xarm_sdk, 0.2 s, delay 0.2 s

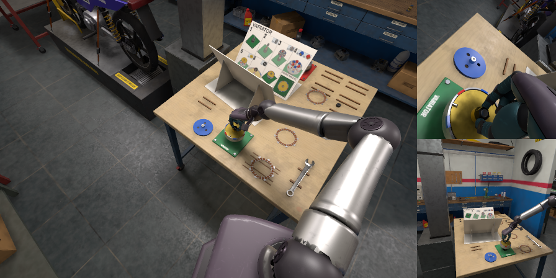R 590 250 106, 0 0 -100, 36 93 0, 6, tips 15 32 124, 15 63 125, 7 43 71, -10 40 63, -22 40 57. Base. Camera 9 177 912, 50 18 -85, 34 -94 0
arm.set_servo_cartesian([589.7, 249.6, 106.0, -180.0, -0.2, 158.7])
arm.set_gripper_position(49)
arm.move_thumb(14.9, 32.5, 123.7)
arm.move_index(15.2, 62.9, 125.5)
arm.move_middle(6.7, 43.1, 71.3)
arm.move_ring(-10.0, 40.2, 63.1)
arm.move_little(-21.6, 39.9, 56.9)
base.move(0.0, 0.0, 0.0)

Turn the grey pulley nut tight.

arm.set_servo_cartesian([586.8, 249.1, 103.8, -179.4, -0.4, 132.1])
arm.set_gripper_position(0)
arm.move_thumb(15.7, 37.7, 122.8)
arm.move_index(16.0, 56.3, 123.9)
arm.move_middle(6.5, 43.1, 71.9)
arm.move_little(-21.3, 40.0, 56.8)
